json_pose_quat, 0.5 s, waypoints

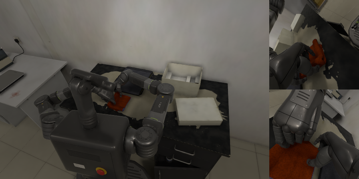R 526 100 38, -8 2 -100, 14 99 1, 38, tips 15 10 125, 14 83 125, 6 44 74, -10 40 66, -22 40 59. L 442 116 41, 22 -5 -97, 13 99 -2, 21, tips 15 -25 124, 16 -77 125, 6 -44 68, -10 -40 60, -21 -40 55. Base. Camera -209 -303 870, 68 23 -70, 22 -97 -10
{"right": {"position": [0.526, 0.100, 0.038], "rotation": [0.042, -0.069, -0.997, -0.008], "gripper": 0.038, "thumb": [0.015, 0.010, 0.125], "index": [0.014, 0.083, 0.125], "middle": [0.006, 0.044, 0.074], "ring": [-0.010, 0.040, 0.066], "little": [-0.022, 0.040, 0.059]}, "left": {"position": [0.442, 0.116, 0.041], "rotation": [0.112, 0.063, 0.992, -0.018], "gripper": 0.021, "thumb": [0.015, -0.025, 0.124], "index": [0.016, -0.077, 0.125], "middle": [0.006, -0.044, 0.068], "ring": [-0.010, -0.040, 0.060], "little": [-0.021, -0.040, 0.055]}, "base": [0.000, 0.000, 0.000]}

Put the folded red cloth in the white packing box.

{"right": {"position": [0.492, 0.120, 0.048], "rotation": [0.008, -0.067, -0.996, 0.060], "thumb": [0.015, 0.010, 0.124], "index": [0.015, 0.083, 0.125], "little": [-0.021, 0.040, 0.058]}, "left": {"position": [0.437, 0.245, 0.075], "rotation": [0.055, -0.143, 0.988, -0.006], "gripper": 0.047, "thumb": [0.015, -0.004, 0.124], "index": [0.016, -0.089, 0.125], "middle": [0.006, -0.044, 0.074], "ring": [-0.010, -0.040, 0.066], "little": [-0.021, -0.039, 0.059]}}
